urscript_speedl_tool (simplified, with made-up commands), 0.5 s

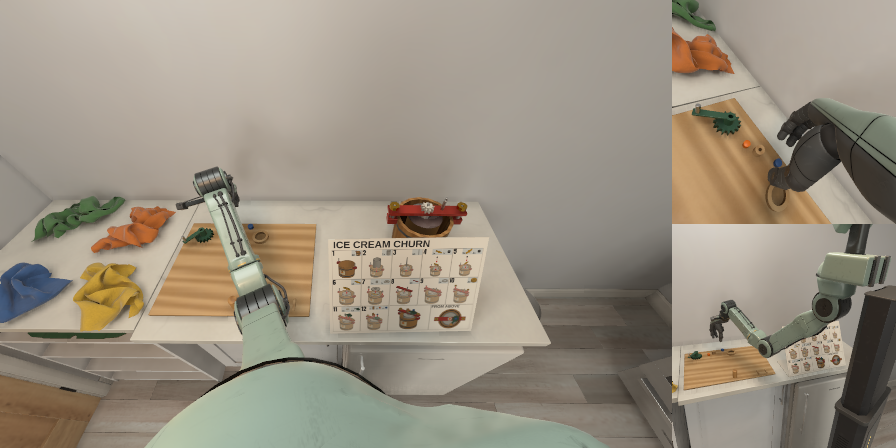R -372 648 611, 0 100 -1, -35 1 94, 50, tips 19 21 149, 31 91 150, 8 90 150, -13 48 79. Base. Head -25 49. Camera 791, 0 75 66, 100 0 0

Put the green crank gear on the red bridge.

speedl(in_tool([0.191, 0.088, 0.059, 0.00, -0.01, 0.05]), a=5)
rq_move(143)
set_thumb([0.000, 0.000, 0.000])
set_index([0.000, 0.000, 0.000])
set_middle([0.000, 0.000, 0.000])
set_ring([0.000, 0.000, 0.000])
set_base([0.000, 0.000, 0.000])
set_head([0.00, 0.00])
